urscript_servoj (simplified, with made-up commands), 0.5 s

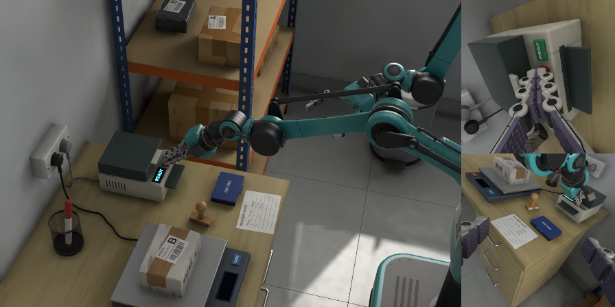R joints 6 27 167 69 52 101, 542 -44 205, 69 67 -29, 70 -71 4, 116. L joints -6 70 115 -8 42 100, 946 97 90, 74 0 -67, -67 0 -74, 0. Torso joints 55. Camera 429 1486 1516, 17 -70 -69, -97 -25 2
right: servoj([0.1051, 0.4674, 2.9081, 1.2015, 0.9063, 1.7633])
right: rq_move(0)
left: servoj([-0.1133, 1.2257, 2.0070, -0.1318, 0.7383, 1.7492])
left: rq_move(255)
set_torso([0.055])

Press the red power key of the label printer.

left: servoj([-0.1338, 1.2001, 1.9962, -0.1539, 0.7432, 1.7789])
